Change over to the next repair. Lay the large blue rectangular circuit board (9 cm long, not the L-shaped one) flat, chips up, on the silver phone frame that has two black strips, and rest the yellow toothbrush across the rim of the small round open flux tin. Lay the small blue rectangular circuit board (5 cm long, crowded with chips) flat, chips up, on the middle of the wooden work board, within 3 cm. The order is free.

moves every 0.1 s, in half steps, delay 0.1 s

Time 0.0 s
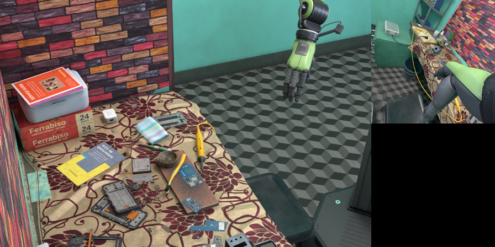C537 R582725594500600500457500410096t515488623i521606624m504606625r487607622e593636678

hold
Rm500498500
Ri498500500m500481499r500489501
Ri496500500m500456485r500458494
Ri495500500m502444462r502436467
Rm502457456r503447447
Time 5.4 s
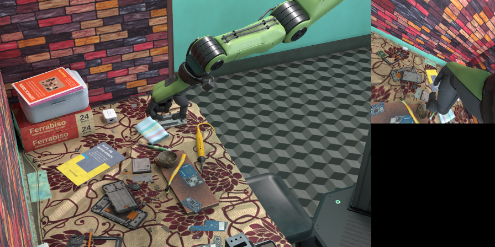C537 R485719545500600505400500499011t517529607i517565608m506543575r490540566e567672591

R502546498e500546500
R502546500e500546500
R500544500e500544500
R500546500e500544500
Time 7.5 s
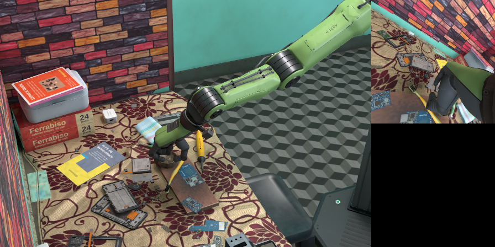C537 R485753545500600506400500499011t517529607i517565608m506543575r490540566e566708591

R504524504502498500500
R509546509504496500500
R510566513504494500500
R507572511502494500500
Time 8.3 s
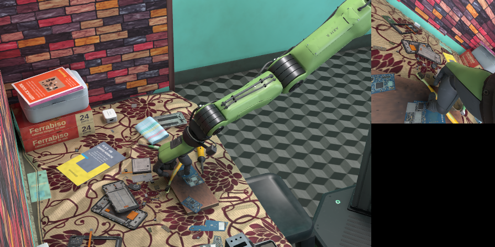C537 R487771547500600506400500495011t517529607i517565608m506543575r490540566e569712592

hold
hold
R500500500
R500504500
R500506500498500500500
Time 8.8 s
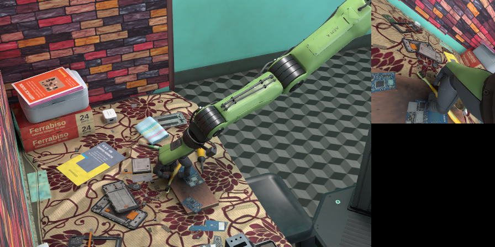C537 R487771547500600506400500495011t517529607i517565608m506543575r490540566e569712592

R500506500
R502506500
R502506500
R502508500
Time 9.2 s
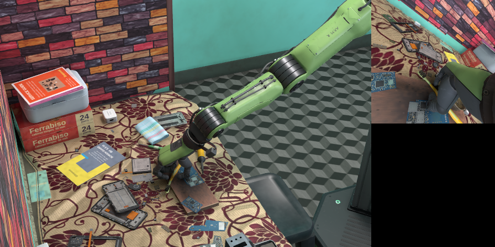C537 R487772547500600505400500495011t517529607i517565607m506543574r490540566e569712592

R500510500
R500500500500500500500i500500501
Ri500500501
R500502500
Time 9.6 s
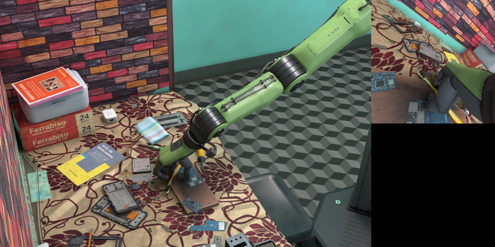C537 R487772547499600505400500495011t517529607i518565608m506543574r490540566e570712592

hold
hold
hold
R504502500t500504500i500497501
R508500499t500505500i500495501
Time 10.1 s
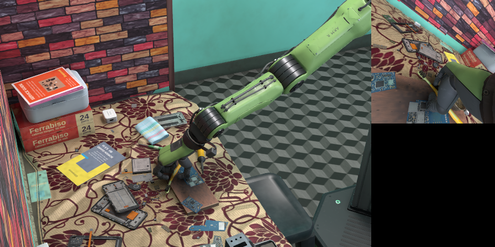C537 R487772547499600505400500495011t517529607i518565607m506543574r490540566e569712592

R512500499502500500500
R512502499i501495500
R512502499i501494500
R510502497t501501500
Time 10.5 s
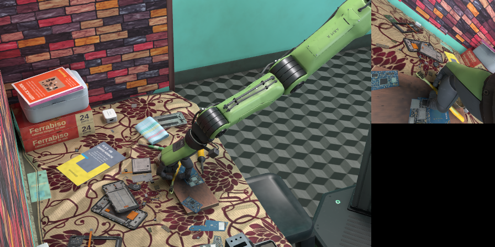C537 R489772547499600506400500495003t517534607i518559608m506543574r490540566e571714594

Ri500499500
R502502500t501501499i500499499m500500499
Rt500503497i500497497m500500497r500501498
Rt500505497i501495497r500500497
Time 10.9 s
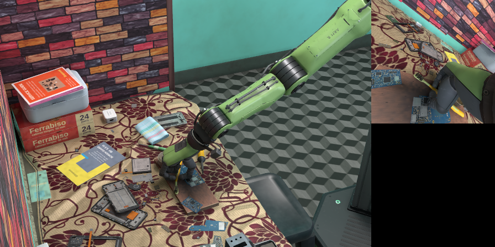C537 R490772547499600506400500495002t518534606i519557608m506543574r490540566e571715594

Rm500500497
R502496500t500505499i501494498m500500497r500500497
R504478498502500500500t500502500i501496499m500500497r500500497
R506454497504500500500t500501500i500497499m500500497
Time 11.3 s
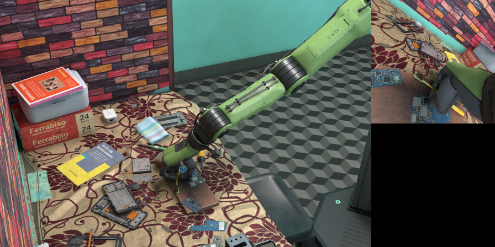C537 R490771547500600506400500495000t518535605i519556608m506543570r490540562e571715594

R508430499506502499500m500500497r500501497
R507424505506506499500m500501498
R490446517498518500500t500502500i500498500
R473478527492528499500t500503499i500497499m500501499r500501499
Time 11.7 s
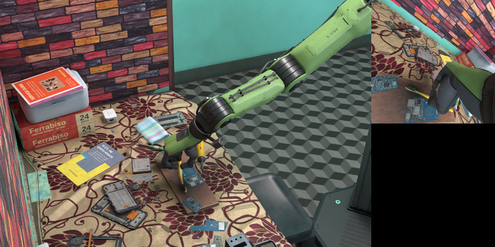C537 R491758547500600509400500498000t518536605i519554607m506544567r490541559e569713596

R471496526490526499500t500504501i500497501m500500508r500499507
R483498512
R496500504t500503501
Rt500504500
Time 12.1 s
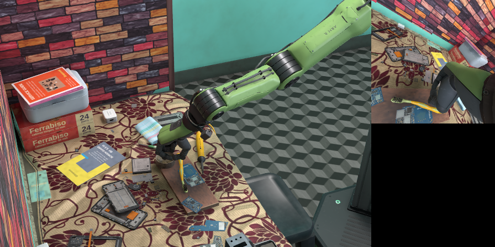C537 R487757551501600504401501512000t518539606i519552608m506544573r490540565e567711596

Rt500500499
R500500500500500500500t500502499i501497498m500500498r500500499
Ri501496498m500500497r500500497
Rm500500497
Rm500500497r500500497
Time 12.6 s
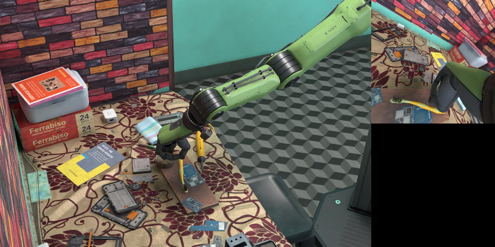C537 R487757551501600504401500512000t517540606i520551608m506544572r490540564e567711596

Rm500500497r500501498
Rr500501498
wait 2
Rt500502499i500498499
hold
R504500498502496500500t500500499i500500499
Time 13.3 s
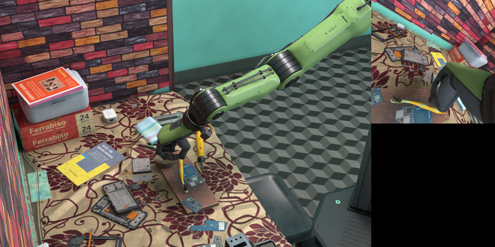C537 R487757551501600504401500512000t517540606i519551608m506544569r490541561e567711596

R511500495504490500500t500495500i499507500m500500502r500499502
R517500492508486499500t500490502i498513500m500500505r500499505
R519500492508484499500t500489501i498514500m500500505r500499505
R519500490508482501500i499509500m500499503
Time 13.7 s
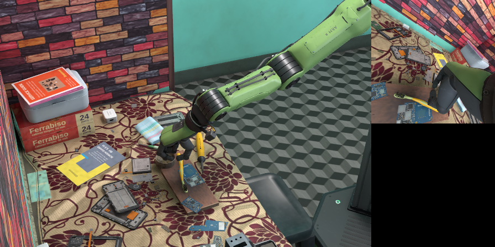C537 R490757550501600509400500504007t517531607i518562608m507544573r490540565e568712596

R521498489508482501500t500497499m500500502
R517498492508486499500
R513500492506490499500
R507500495504494500500i500499500
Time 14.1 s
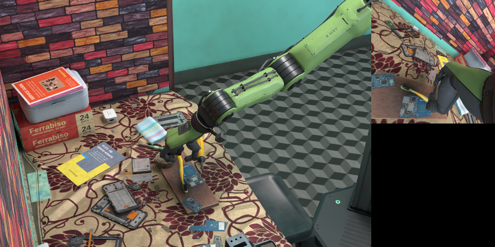C537 R493756548499599514400500493012t517528607i518566608m507544575r490540566e569714597

hold
hold
R500504500500500500500
R500520500498500500500
R502542500496498500500
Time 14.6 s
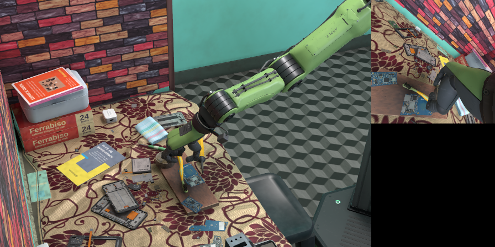C537 R493757548499599515400500492011t517528606i518565608m507544575r490540566e570715597

R502558502496498500500
R502562502496498500500
R502550500496498500500
R502534500
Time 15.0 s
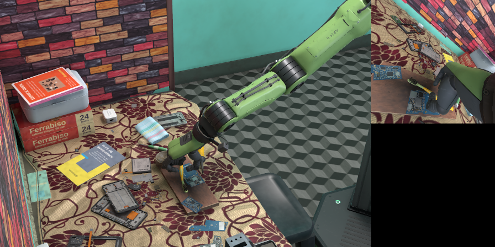C537 R494769548499599512400500490011t517528606i518565608m507544575r490540566e572718598

R500518500498500500500
hold
hold
hold
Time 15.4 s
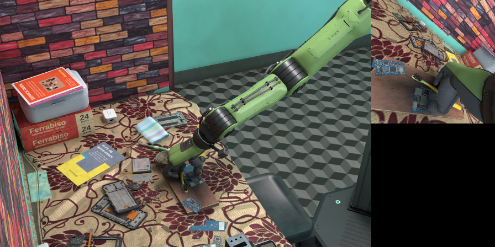C537 R494772548499599511400500490011t517528606i518565608m507544575r490540566e572718597

R500500502t501505500i501495500
R500500502500500502500
Ri500495500
Ri500495500
Ri500495500
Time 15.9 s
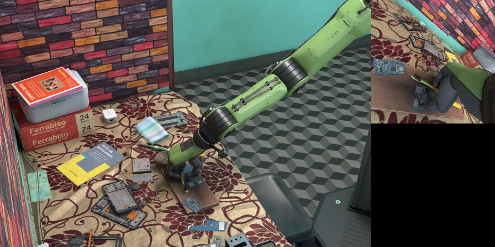C537 R494772548498599510401499490004t518533606i518560608m507544575r490540566e572718598

Rt500502500i501495500
R500500500t500499500i500499499m500500499
Rt500502499i501498498m500500497r500500498
R502496500t501505497i501496496r500500497
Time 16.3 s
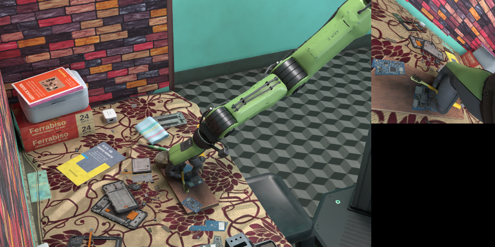C537 R494772548498599510401499490003t518533606i518557608m507544574r490540566e572718598

R502478500502500500500m500500497
R502454502506500499500t500506498i501494497m500500497r500500497
R500430504506504499500m500500497r500500497
R497422508504510500500t500505498m500500497
